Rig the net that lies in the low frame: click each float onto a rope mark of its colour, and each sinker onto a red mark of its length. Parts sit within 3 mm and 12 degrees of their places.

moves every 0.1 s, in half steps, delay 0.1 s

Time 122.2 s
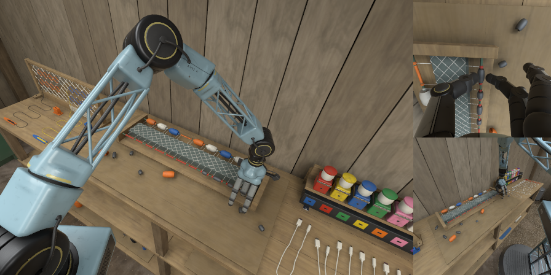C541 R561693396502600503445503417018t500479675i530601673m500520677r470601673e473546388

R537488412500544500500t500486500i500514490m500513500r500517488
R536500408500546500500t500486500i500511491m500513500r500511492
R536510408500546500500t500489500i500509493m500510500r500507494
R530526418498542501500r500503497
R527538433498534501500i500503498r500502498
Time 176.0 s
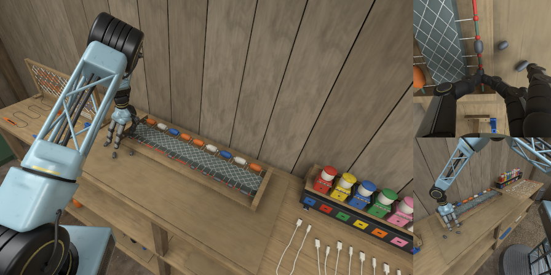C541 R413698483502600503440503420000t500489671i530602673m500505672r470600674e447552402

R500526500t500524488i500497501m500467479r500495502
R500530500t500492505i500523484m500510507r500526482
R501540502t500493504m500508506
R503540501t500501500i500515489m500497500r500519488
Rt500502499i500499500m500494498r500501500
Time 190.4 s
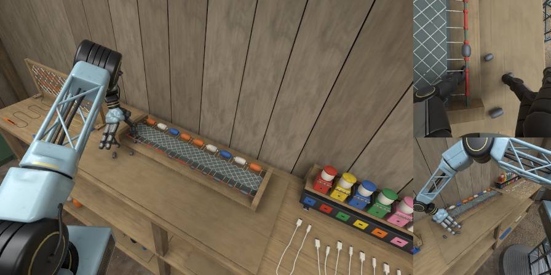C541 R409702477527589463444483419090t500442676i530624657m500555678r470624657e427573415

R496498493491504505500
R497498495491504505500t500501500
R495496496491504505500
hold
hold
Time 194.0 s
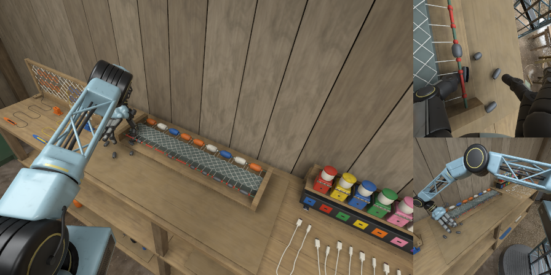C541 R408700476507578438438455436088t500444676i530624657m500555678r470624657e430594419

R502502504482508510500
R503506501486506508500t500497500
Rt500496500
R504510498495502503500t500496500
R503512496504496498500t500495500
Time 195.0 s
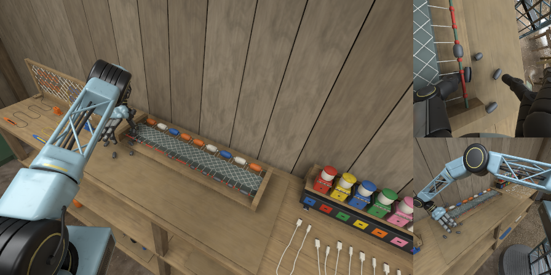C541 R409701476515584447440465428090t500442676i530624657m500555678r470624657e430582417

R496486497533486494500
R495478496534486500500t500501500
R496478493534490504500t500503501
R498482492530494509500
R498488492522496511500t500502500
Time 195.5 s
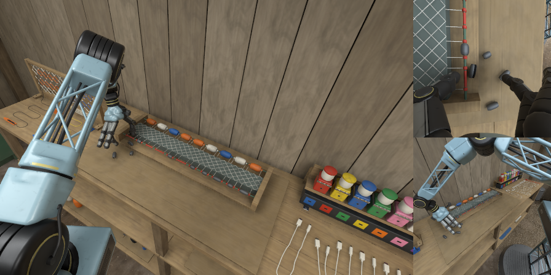C541 R408698476522594474447489416092t500440676i530624657m500555678r470624657e431563410

R499492494517496511500
R498494496511498508500t500501500
R498496496
hold
hold
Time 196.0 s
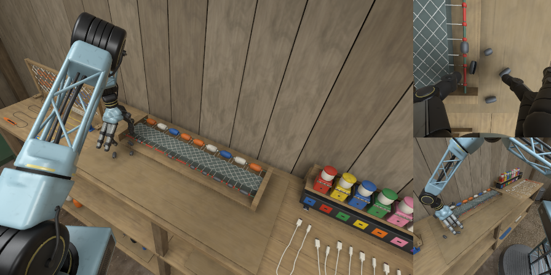C541 R407696475516598487450497414090t500442676i530624657m500555678r470624657e435553405

R500500500
hold
hold
hold
R502488499501494502500t500502500m500497500
R502478499503486501500t500506500m500493500
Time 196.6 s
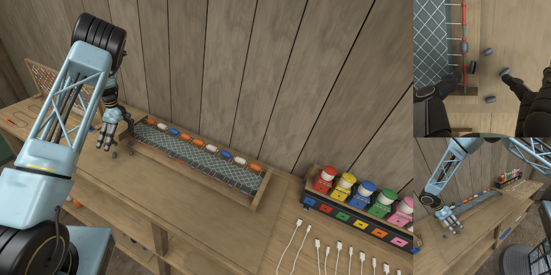C541 R407695475516598487451497413089t500442676i530624657m500555678r470624657e436552404

R503476496504466500500t500509500m500490500
R503482496509448500500t500511500m500489500
R504488495510434497500t500511500m500489500
R505492493511426494500t500511500m500489500
R503496494510424490500t500510500m500495500
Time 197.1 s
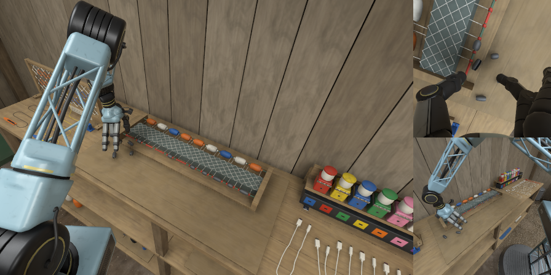C541 R408691474520598503497504400061t500456676i530624657m500539678r470624657e437544399

R505500493509426488500t500505500m500496500
R505502493509426484500t500501500
R506506494508428482500t500505499i500497503m500489498r500499501
R502510495507436480500t500502500i500501500m500499500r500500499e482484492
R503514496506446481500m500501500e482492496
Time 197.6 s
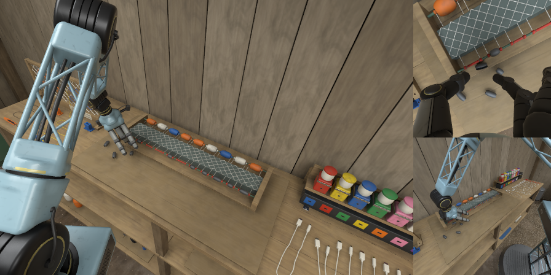C541 R410692473524594525560506420045t500462676i530624658m500531678r470624658e434538395

R503518496504464486500i500501499r500501498e481500503
R501522497502480492500r500503497e485504506
R500518500r500503497e490506507
R503510501500498500500r500503497
hold
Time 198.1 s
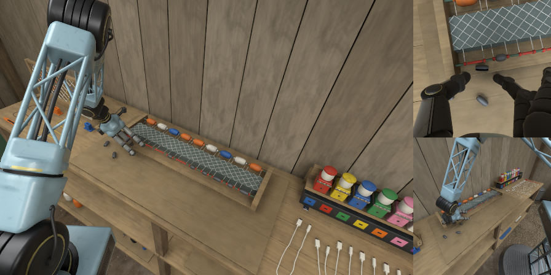C541 R410696473525591532574503433049t500462676i530624657m500535678r470619662e431538396

Rr500503497
Rr500506494
hold
R500502500
R502512504
R505522509
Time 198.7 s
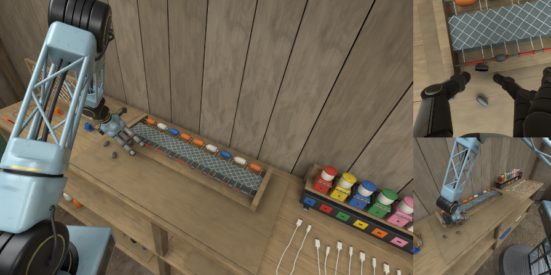C541 R410696473525591532574503433049t500462676i530624657m500535678r470619662e432538396

R509530513
R510534515
R509534513
R507530510
R506518506502500499500
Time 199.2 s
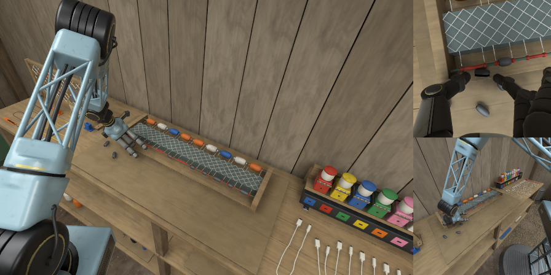C541 R412705476525592532574503432049t500463676i530624657m500535678r470619662e432545401

R501510502
R498506501t500499500
hold
hold
hold
hold
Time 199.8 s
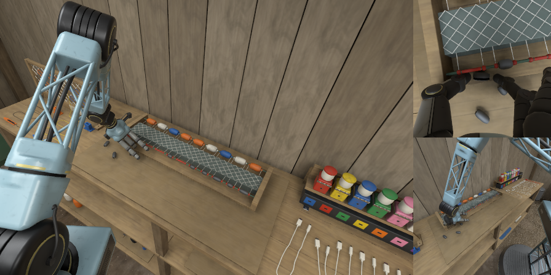C541 R413706477525591533574504432048t500463676i530624657m500535678r470619662e431546401

Rt500503500m500497500
Rt500505500m500493500
Rt500505500m500490500
Rt500505500m500495500
Rt500505500m500496500
Rt500502500m500500501
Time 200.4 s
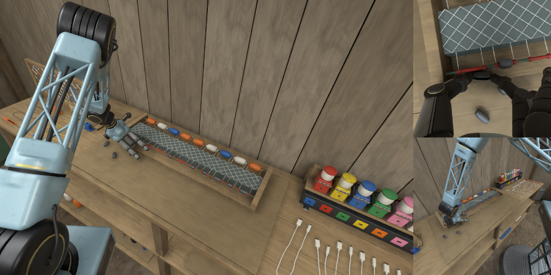C541 R413706477526591532574503433036t500469676i530624657m500528678r470619662e431546401

Rt500503499i500498501m500494499r500505496
Rt500506498i500493506m500489497r500501499
Rt500509497i500493506m500485495r500496503
Ri500492506r500492506
R497496499t500509497i500492506m500486496r500493505
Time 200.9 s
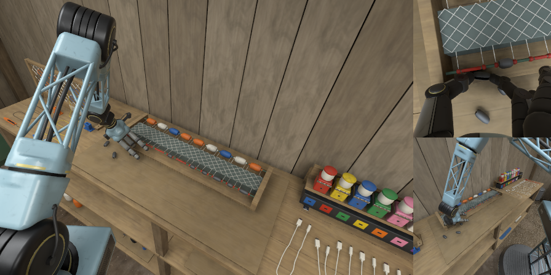C541 R413707477525591532574503433031t500471675i530617663m500525677r470613667e431546402

R492488498t500506499i500492506m500491498r500496502
R489478497t500503499i500492505m500495499
R489472497i500492505r500504497
R489470497i500492505r500507495
R489470497t500505499i500493504m500493498r500507495
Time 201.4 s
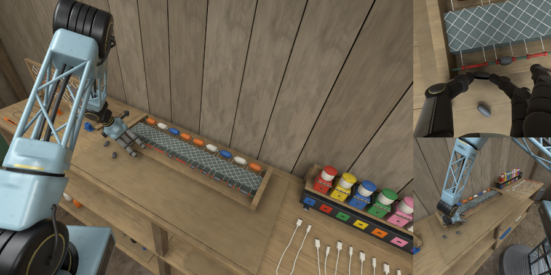C541 R411701476525591532574504433026t500472675i530605671m500522677r470605672e430543399

R490474494t500505499i500493504m500494498r500505497
R491476496t500498501i500522484m500504502r500519485
R493474495t500498501r500520484
R496474488497502504500
R499484489i500507494r500510491e517490489
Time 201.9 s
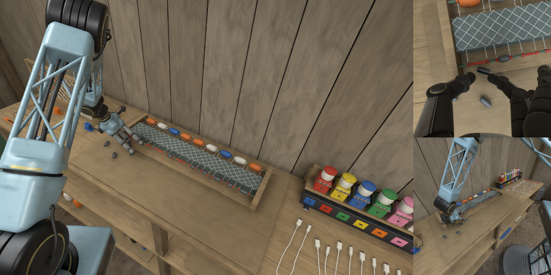C541 R408695475525591532574503432027t500473675i530621660m500523678r470618663e430539396

Rr500505496e512498496
R501500502500502500500r500505496
hold
Rr500501499
Rt500499501m500502500r500501499
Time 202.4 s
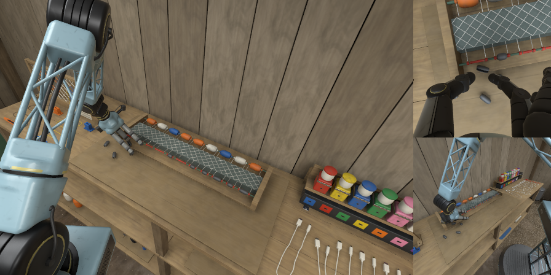C541 R408694474524592531573504431028t500473675i530624657m500524678r470624658e432537395

R499496498501506502500t500495501m500505500
R497492495501514506500t500492500m500508500
R493490492502528512500t500490500m500510500
R492492489503542519500t500489500m500511500
R490494485505554522500t500491500m500509500
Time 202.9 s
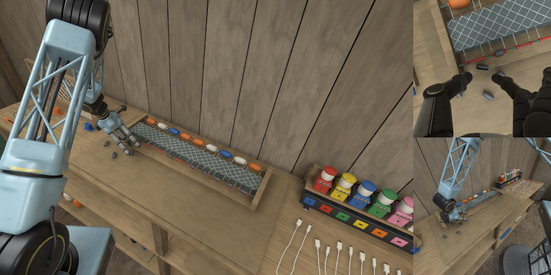C541 R407692473523593528557511419048t500463676i530624657m500535678r470623658e432536394

R489496483504562525500
R489498483504568525500
R489500483502570524500
R486500483501570522500
R488500482501570522500
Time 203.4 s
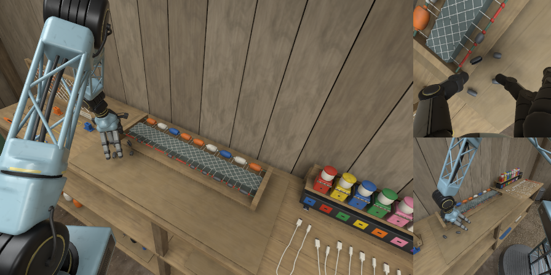C541 R404692468517597519497520402059t500458676i530624657m500540678r470623658e432535393

R488500482500572521500
R488500482499574519500
R489500483498574517500e502500499
R489500483497572515500
R489502483497572515500
